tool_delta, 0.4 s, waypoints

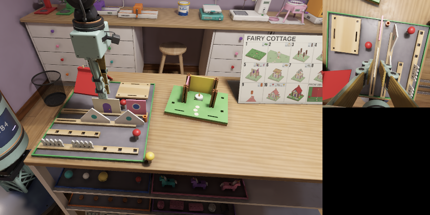R -213 450 608, 0 100 0, -6 0 -100, 22. Camera 578, 1 66 75, 100 -2 0

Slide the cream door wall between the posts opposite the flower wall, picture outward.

R500500537500499499500
